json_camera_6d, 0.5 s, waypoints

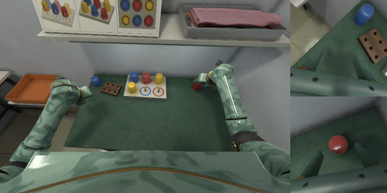R 364 -91 673, 10 4 99, 98 15 -11, 75. L -331 4 570, -24 9 97, 87 -42 25, 70. Base. Head 0 58. Camera 605, 0 -53 -85
{"right": {"position": [0.364, -0.091, 0.673], "rotation": [0.155, -0.988, 0.025, 0.983, 0.151, -0.105], "gripper": 0.075}, "left": {"position": [-0.331, 0.004, 0.570], "rotation": [-0.427, -0.904, -0.027, 0.872, -0.419, 0.255], "gripper": 0.070}, "base": [0.000, 0.000, 0.000], "head": [0.001, 1.012]}

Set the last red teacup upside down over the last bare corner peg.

{"right": {"position": [0.369, -0.090, 0.734], "rotation": [0.154, -0.988, 0.025, 0.983, 0.151, -0.105], "gripper": 0.075}, "left": {"position": [-0.331, 0.004, 0.570], "rotation": [-0.427, -0.904, -0.027, 0.872, -0.419, 0.255], "gripper": 0.070}, "base": [0.000, 0.000, 0.001], "head": [0.000, 1.012]}
